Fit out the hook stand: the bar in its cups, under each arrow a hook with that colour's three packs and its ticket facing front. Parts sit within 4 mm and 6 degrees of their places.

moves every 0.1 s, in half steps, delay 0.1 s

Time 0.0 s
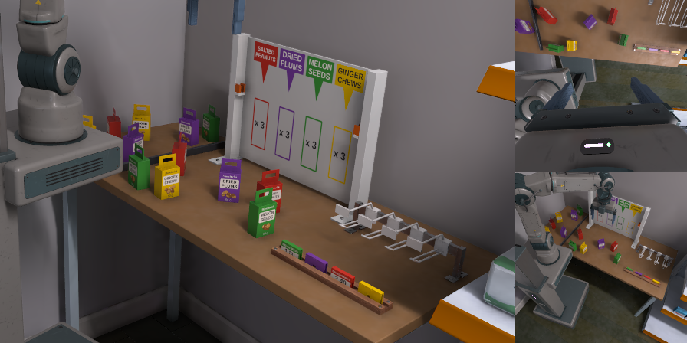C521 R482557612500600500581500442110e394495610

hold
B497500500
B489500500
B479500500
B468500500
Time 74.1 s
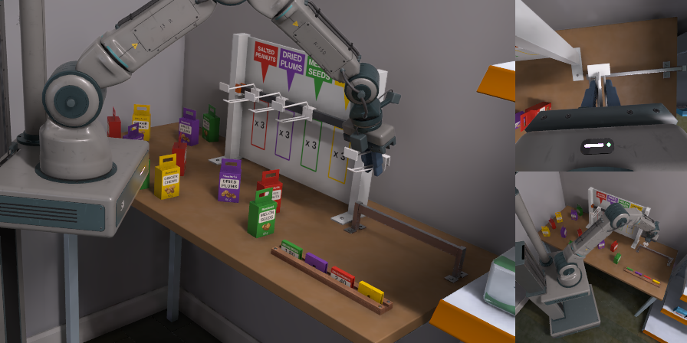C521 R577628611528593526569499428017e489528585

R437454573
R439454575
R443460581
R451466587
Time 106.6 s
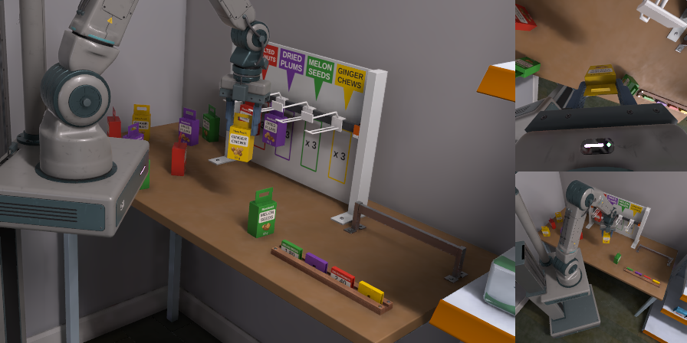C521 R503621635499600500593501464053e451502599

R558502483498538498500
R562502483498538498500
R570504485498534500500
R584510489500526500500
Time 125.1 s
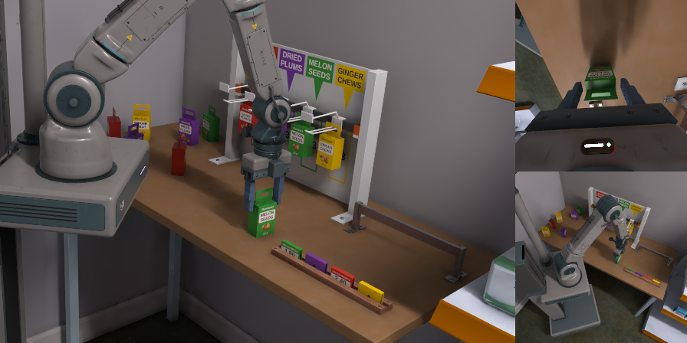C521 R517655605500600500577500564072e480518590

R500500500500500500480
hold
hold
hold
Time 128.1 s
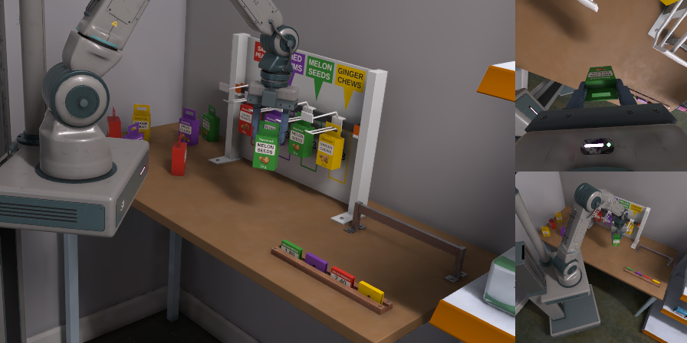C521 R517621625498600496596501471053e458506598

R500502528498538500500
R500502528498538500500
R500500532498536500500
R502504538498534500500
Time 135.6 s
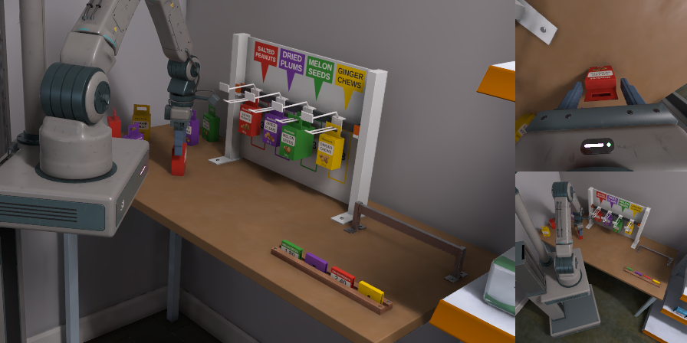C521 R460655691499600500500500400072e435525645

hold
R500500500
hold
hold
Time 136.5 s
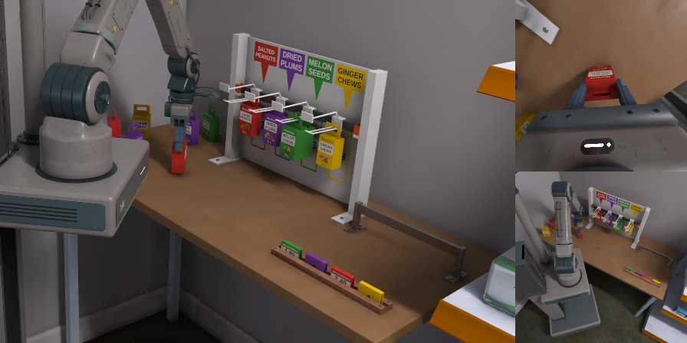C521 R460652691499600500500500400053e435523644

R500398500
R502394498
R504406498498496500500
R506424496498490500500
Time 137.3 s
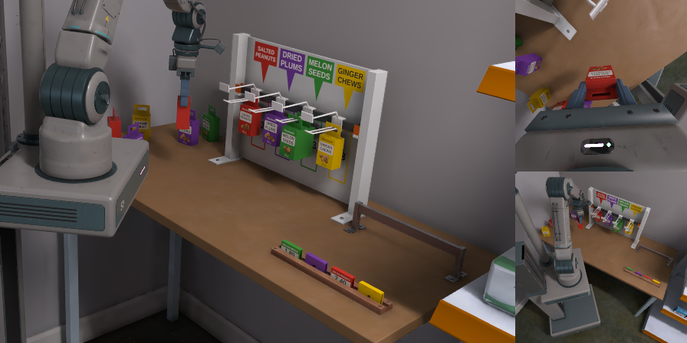C521 R462620689499600500512500401053e430509627

R524504486498462504500
R524504484498462504500
R522502484498462502500
R524502486498462502500
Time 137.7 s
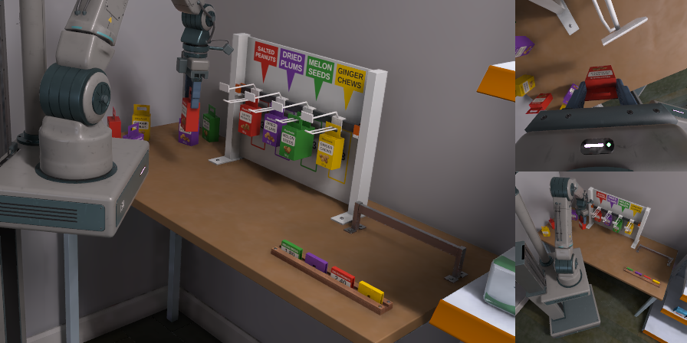C521 R467621686497600498539499408053e435509626

R526502488500464504500
R532504490500466504500
R548510497500472502500
R560514505498480502500
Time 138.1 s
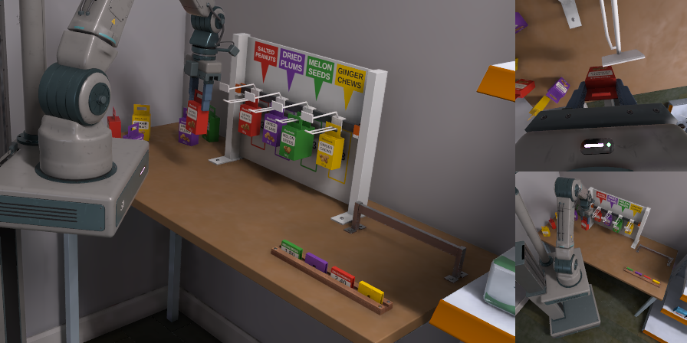C521 R473621684495600496562500422053e440510625

R554514509
R540510510500498500500
R518504506
R506502502
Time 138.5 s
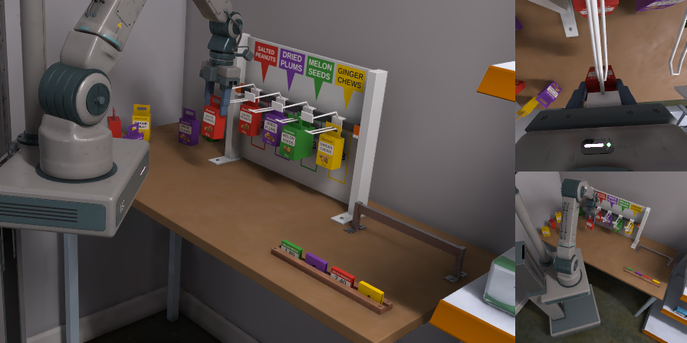C521 R484624685495600495569500428053e447515629

R500500500
hold
hold
hold
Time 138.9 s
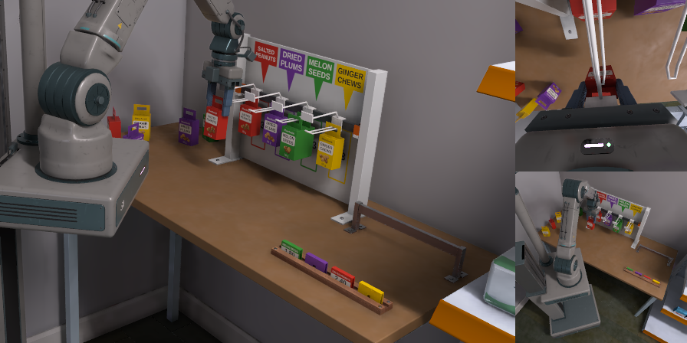C521 R484624685495600495569500428053e447515629

R506500506498498502500
R512500510496498504500
R516502516494500506500
R518502516494500506500
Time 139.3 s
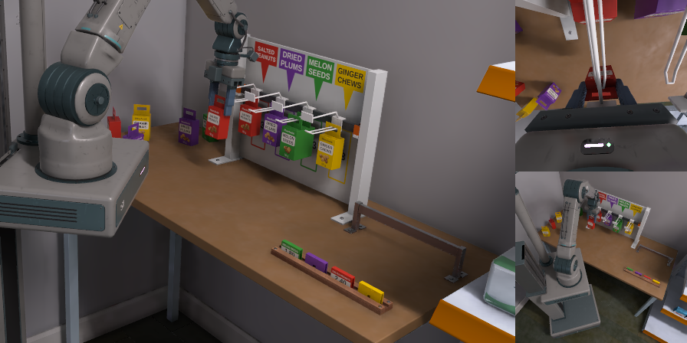C521 R487625687492599492570500428053e450518631

R518504516
R518506516
R520506520
R524504524
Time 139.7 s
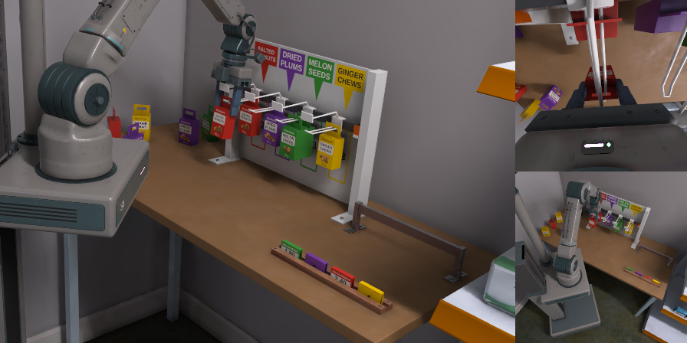C521 R491626691491599491570500428053e453523635

R528502526506500494500
R530500528510500488500
R528500528514500486500
R526502528512500488500
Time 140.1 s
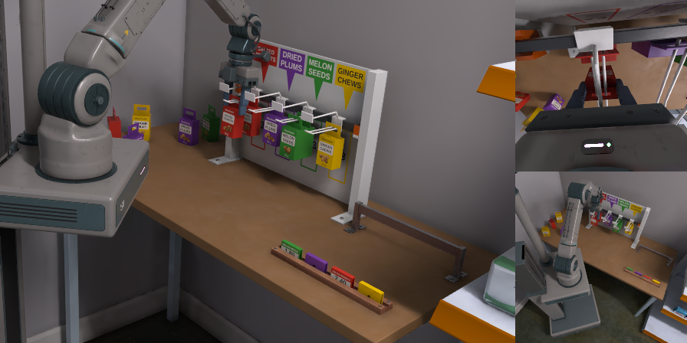C521 R497626697497600497570500428053e454525636

R522504520508500494500
R514506514
R508504506
R502500502500500498500
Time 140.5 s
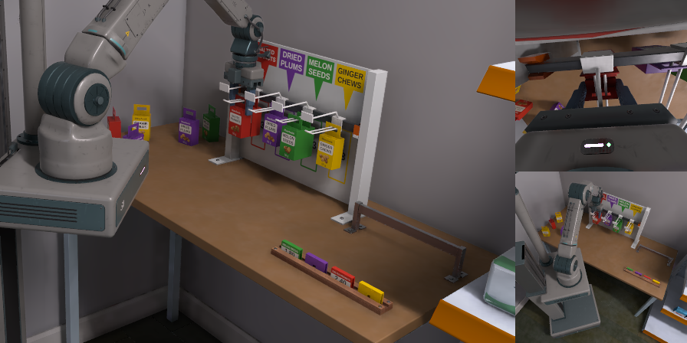C521 R500627700500600500570500428053e455526637

hold
hold
R500500500500500500519
hold
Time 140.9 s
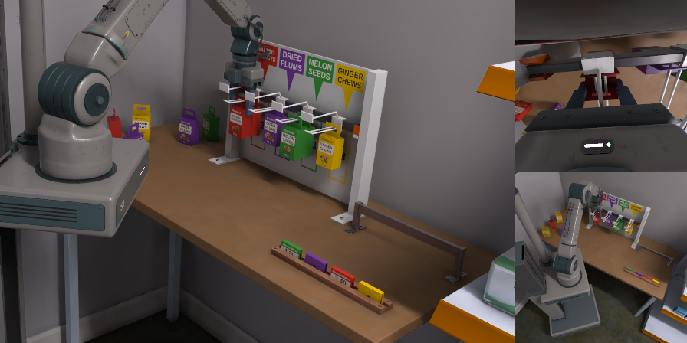C521 R500627700501600500570500428061e455526638

hold
hold
hold
hold
R496486496
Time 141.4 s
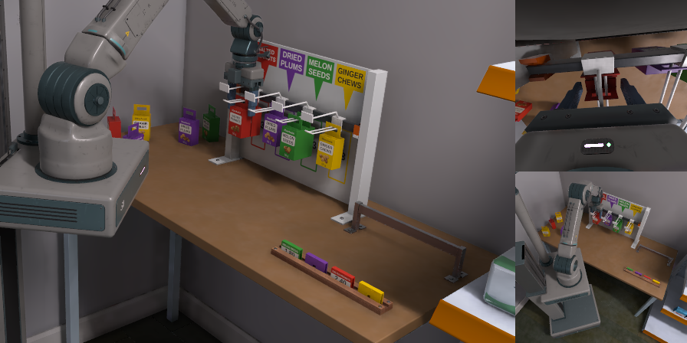C521 R500627700501600500570500428072e455526638

R490472488
R470472470
R449484451
R433490435
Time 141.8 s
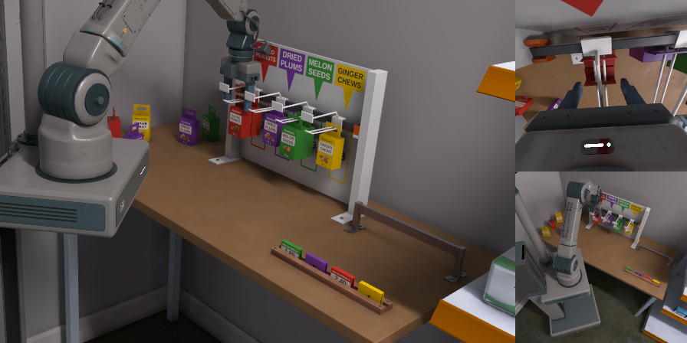C521 R494622694501600500570500428072e450519632

R423492429
R423496445500508502500
R428504469500518502500e456474483
R436512497498528500500
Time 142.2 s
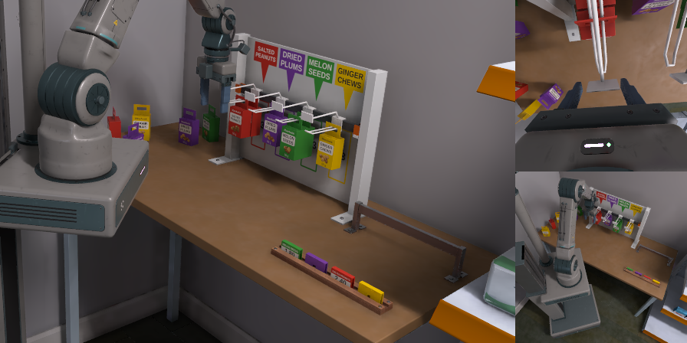C521 R480622684501600501567500425072e443511625

R438514519498534500500
R438516527500538500500
R438516527500538500500
R438516525500538500500
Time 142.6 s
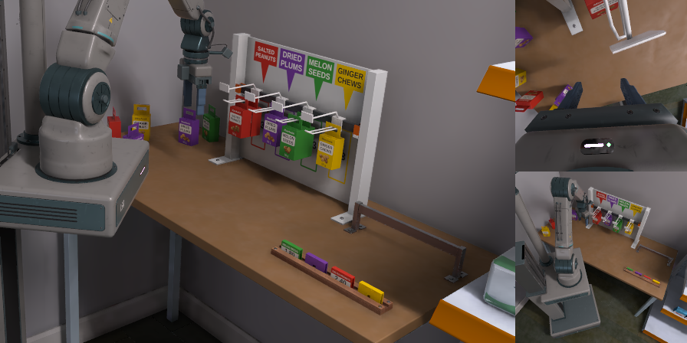C521 R467625687501600500546500411072e435510627

R438516527500540502500
R438516527500540502500
R438516527500538500500
R436516527500538500500
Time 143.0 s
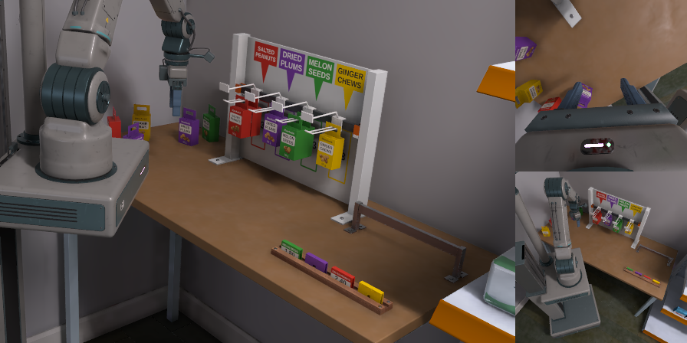C521 R451629694500600500515500401072e426512633

R438516527502540500500
R438516527502540500500
R438516527500538500500
R436518527500538500500
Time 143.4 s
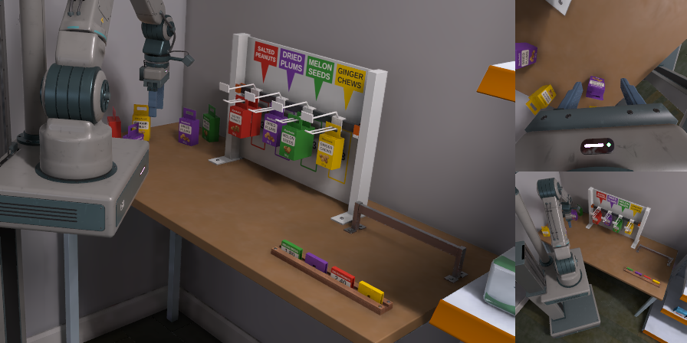C521 R440632699500600500489500401072e420514636

R438518527500538500500
R446518523500534500500
R456522517500528500500
R474528512502518500500
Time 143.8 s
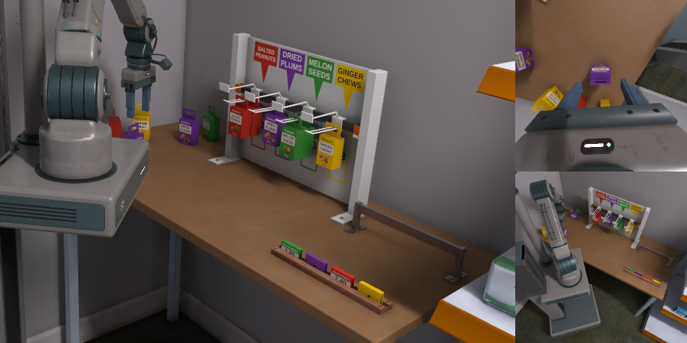C521 R426637705500600500461500408072e409519642

R488530506502508500500
R496520500
hold
hold
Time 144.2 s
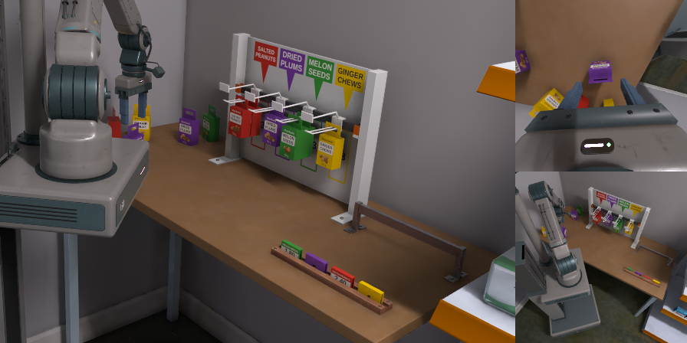C521 R425641706500600500458500409072e408522644

hold
R502500500
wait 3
R500514500
R500530500498498500500
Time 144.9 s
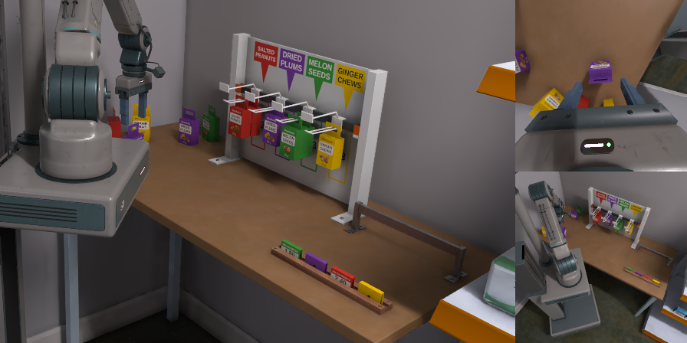C521 R425641706500600501458500409072e409522644

R502548502
R502558502
R500552500
R500534500
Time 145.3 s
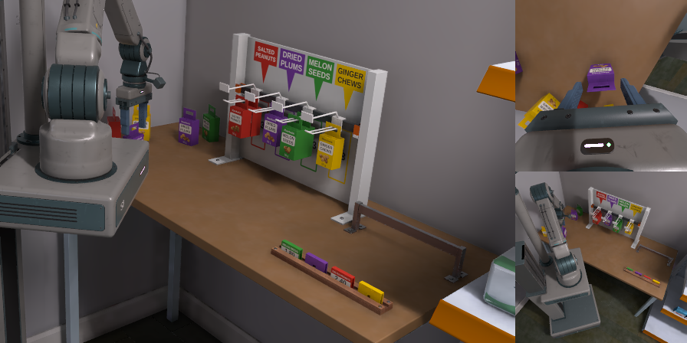C521 R425650706500600499458499409072e409527649

R500516500
hold
hold
R500498498500500500480
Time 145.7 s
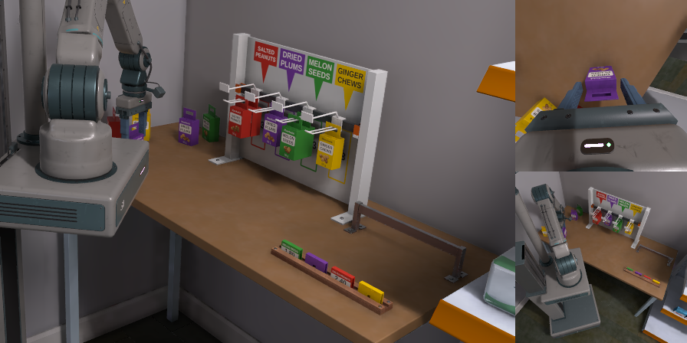C521 R425655706500600499459500409072e409530651

hold
hold
R500500500
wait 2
R500486500
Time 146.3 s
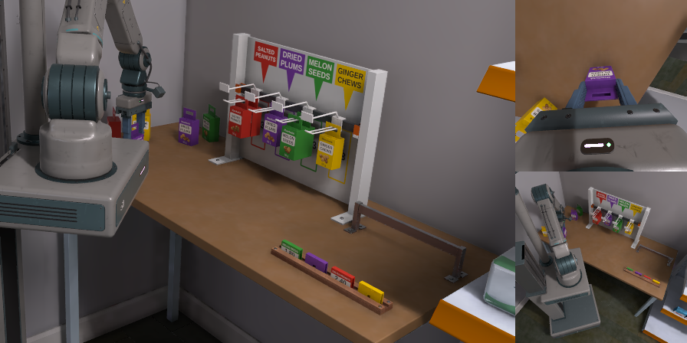C521 R425655706500600499459500409053e409530651

R500466500
R500436500
R500412500
R500398500
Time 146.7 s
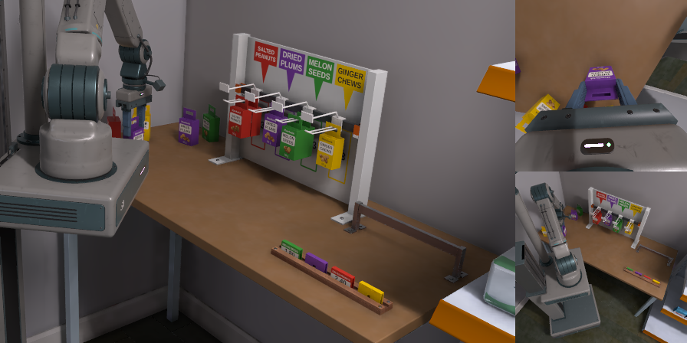C521 R425645706500600500459500409053e409523645

R502396498
R510404494500496500500
R518422488500490502500
R538452478498480502500
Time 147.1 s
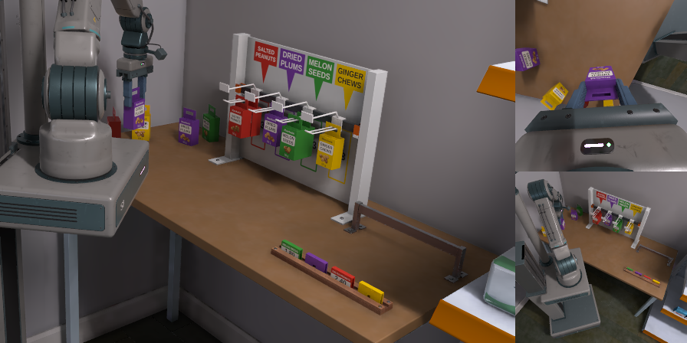C521 R426626705500600500460500409053e409515637

R554482467498470502500
R564498461500464502500
R568500459500464502500e534488484
R567500457498464502500
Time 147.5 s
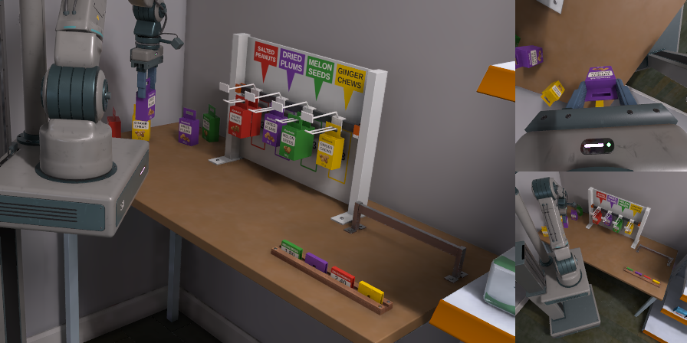C521 R436620699499600499479499402053e416510631

R568502459498462502500
R569502457500462502500
R569502457500462504500
R569500457498462502500
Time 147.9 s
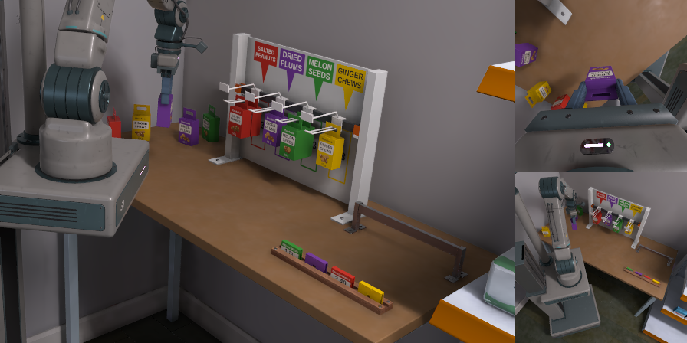C521 R453621689497600499510499400053e426508626

R569502457498462502500
R567502457500462502500
R567502457500462502500
R569500457500462502500
